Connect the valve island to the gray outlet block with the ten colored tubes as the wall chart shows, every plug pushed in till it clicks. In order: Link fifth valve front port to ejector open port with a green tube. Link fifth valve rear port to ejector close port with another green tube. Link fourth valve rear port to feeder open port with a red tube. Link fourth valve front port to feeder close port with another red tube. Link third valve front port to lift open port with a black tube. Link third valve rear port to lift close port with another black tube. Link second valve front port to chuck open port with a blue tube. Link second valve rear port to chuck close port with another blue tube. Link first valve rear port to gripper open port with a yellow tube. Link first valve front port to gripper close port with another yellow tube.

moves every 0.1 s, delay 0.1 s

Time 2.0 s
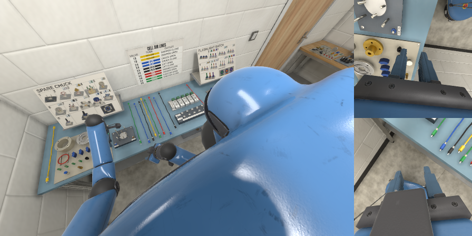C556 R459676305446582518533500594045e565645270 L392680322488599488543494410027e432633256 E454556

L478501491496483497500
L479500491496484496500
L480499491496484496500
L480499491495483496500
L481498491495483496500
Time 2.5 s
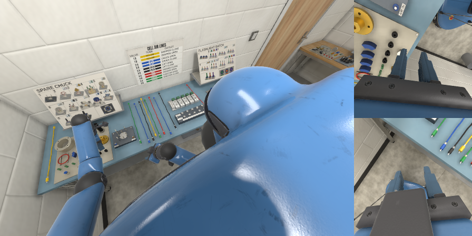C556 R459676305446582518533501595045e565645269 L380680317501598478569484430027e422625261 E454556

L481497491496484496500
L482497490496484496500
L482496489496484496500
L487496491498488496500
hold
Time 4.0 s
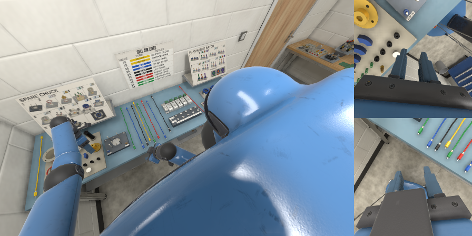C556 R460676306446582519533500594045e565645270 L370679312518595474586472458027e407610263 E454556

B511448443
B511442437
B512439433
B512436430
B512435429
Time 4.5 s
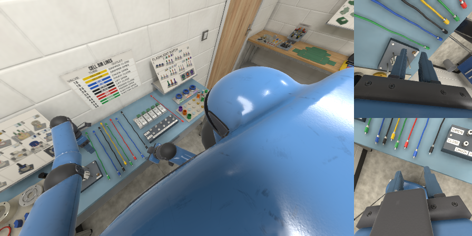C556 R460676305446582518533500595045e563645268 L370679311518595473586472458027e405610259 E454556

B513435429
B513437431
B512440434
R500499498501500500500 B511445439
B510451446
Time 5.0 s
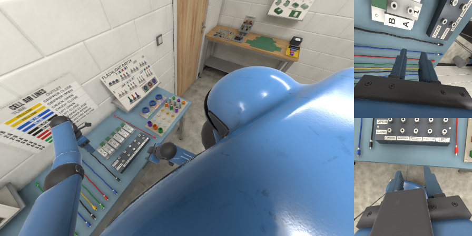C556 R459677305446582518533501595045e563645267 L369679311518594472586471458027e405610258 E454556

L500499496 B509458454
B508465462
B506474471
B504484482
B502494492
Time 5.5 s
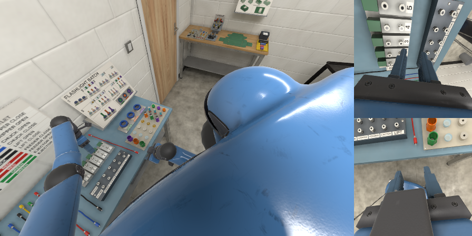C556 R459677305446582518533500595045e564645268 L369679310518595472586472458027e406610262 E454556

hold
hold
hold
hold
hold
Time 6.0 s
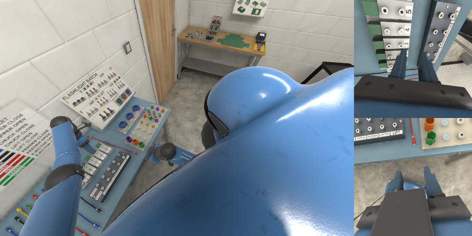C556 R460676306446582519533500595045e566645271 L370679312518595473586472458027e408611266 E454556

hold
hold
hold
hold
L493505488498496501500
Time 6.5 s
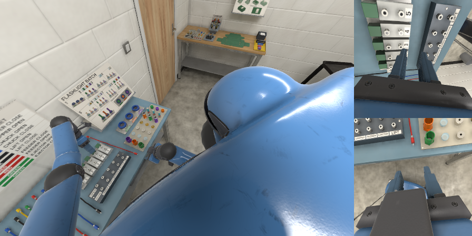C556 R459676305446582519533500595045e565645270 L369679311518595473586472458027e407611265 E454556

L486510477496492501500
L481514467496490502500
L477516461495488503500
L476517456494487503500
L476516455494487503500
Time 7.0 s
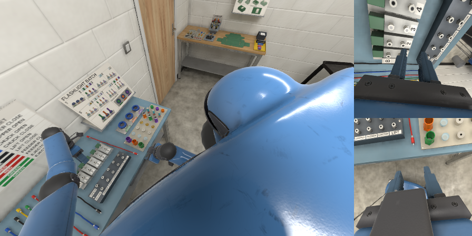C556 R459676305446582519533500595045e565645269 L360685295520593469593472476027e404614258 E454556

L478516454495487503500
L480514453495486503500
L482513452494486503500
L483512452494486503500
L485512450495486503500
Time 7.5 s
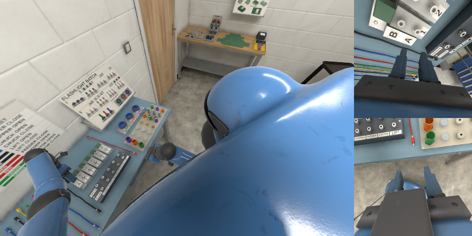C556 R459676305446582519533500595045e565645270 L348694269524591465597476505027e398620246 E454556

L486512450495486503500
L488512450495485503500
L490511450496485503500
L491512450497486504500
L491513450497486504500
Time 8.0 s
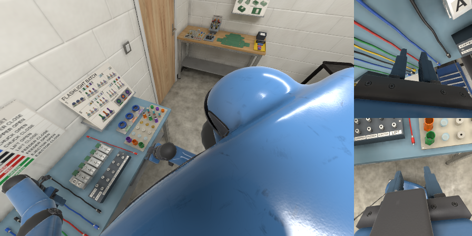C556 R459676305446582519533500595045e565645270 L342701241529589465593483534027e395625232 E454556

L492514450497486505500
L493514450497486506500
L494513450497486506500
L496512449497485505500
L498507449496485503500
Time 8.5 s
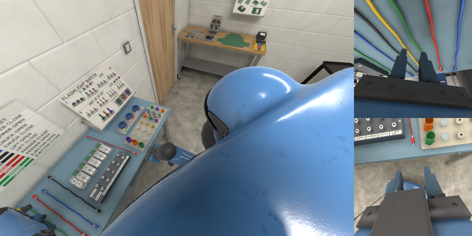C556 R459676305446582519533500595045e565645270 L338708213530590469581494559027e395629217 E454556

L501502448496484502500
L505494451495483500500
L509488454495483497500
L512484458495484494500
L516483461495484493500
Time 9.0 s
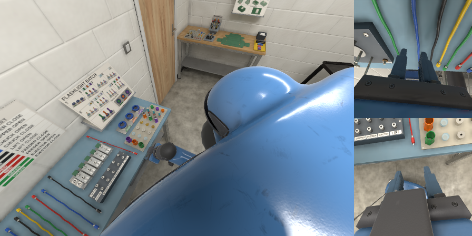C556 R459676305446582519533500595045e565645270 L340706185540587473558499582027e393629204 E454556

L522486464495485492500
L527491467495486492500
L527502475497491494500
L524511483498495497500
L514508492499498498500
